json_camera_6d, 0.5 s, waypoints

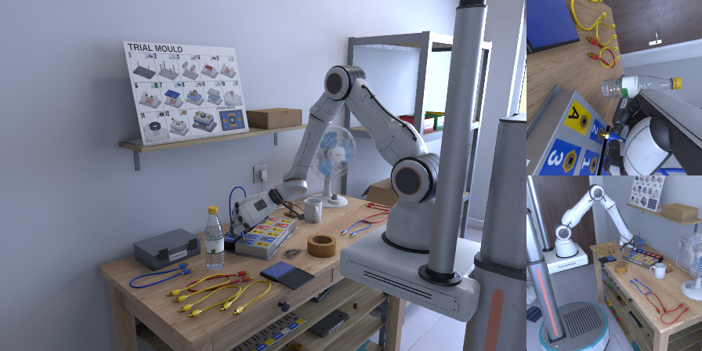R -93 223 1463, -50 62 60, -67 16 -72, 0, tips 23 50 154, 26 79 156, 9 64 89, -14 61 79, -31 59 72. Base. Camera 641, 0 -97 -25
{"arm": {"position": [-0.093, 0.223, 1.463], "rotation": [0.541, 0.770, -0.338, -0.674, 0.157, -0.722], "gripper": 0.000, "thumb": [0.023, 0.050, 0.154], "index": [0.026, 0.079, 0.156], "middle": [0.009, 0.064, 0.089], "ring": [-0.014, 0.061, 0.079], "little": [-0.031, 0.059, 0.072]}, "base": [0.000, 0.000, 0.000]}

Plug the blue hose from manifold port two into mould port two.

{"arm": {"position": [-0.082, 0.229, 1.456], "rotation": [0.542, 0.769, -0.339, -0.674, 0.157, -0.722], "gripper": 0.000, "thumb": [0.029, 0.080, 0.137], "index": [0.033, 0.050, 0.137], "middle": [0.009, 0.064, 0.089], "ring": [-0.015, 0.061, 0.079], "little": [-0.030, 0.059, 0.073]}, "base": [0.000, 0.000, 0.000]}
